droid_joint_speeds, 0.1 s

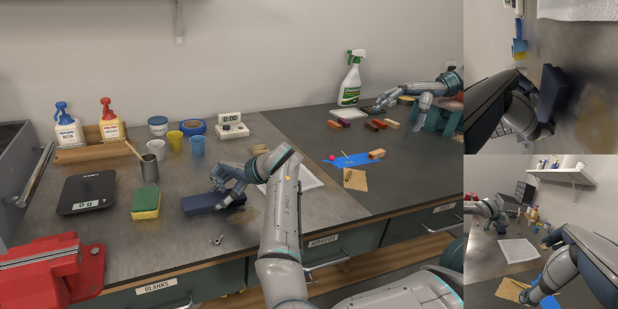R joints 144 26 47 91 25 -45 -32, 514 82 200, -16 48 -86, 49 79 36, 93, tips 15 -10 122, 21 103 119, 4 105 123, -13 105 119, -28 101 98. L joints 144 108 47 118 -120 -101 38, 445 580 25, -15 71 -69, -98 -21 0, 27, tips 15 -14 122, 16 -77 123, 7 -34 83, -9 -31 74, -17 -31 66. Torso joints 679. Camera -140 602 496, 86 -10 -50, -11 -99 0

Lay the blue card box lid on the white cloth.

[0.00, 0.00, 0.00, 0.00, 0.00, 0.00, 0.00, 0.00, 0.000, 0.000, 0.000, 0.000, 0.000, 0.000, 0.000, 0.000, 0.000, 0.000, 0.000, 0.000, 0.000, 0.000, 0.000, 0.00, 0.00, 0.00, 0.00, 0.00, 0.00, 0.00, 0.88, 0.000, 0.000, 0.000, 0.000, 0.000, 0.000, 0.000, 0.003, -0.016, 0.001, 0.004, -0.012, -0.002, 0.005, -0.012, 0.000]
